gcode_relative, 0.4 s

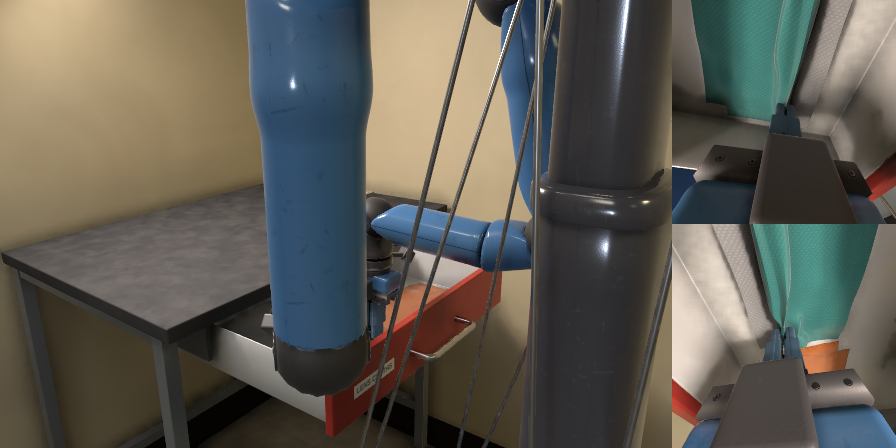R 318 -201 697, 2 0 -100, 100 0 2, 8. L 318 -8 698, 2 0 -100, -100 0 -2, 2. Base. Camera -261 596 1210, 61 -74 -29, -77 -63 -3

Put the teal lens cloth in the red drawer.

T1 G91 G1 X-15.0 Y-0.1 Z-9.8 A-0.1 B1.1 C0.0 S7.3
T2 G91 G1 X-15.1 Y-0.2 Z-9.4 A0.0 B1.0 C0.0 S0.7
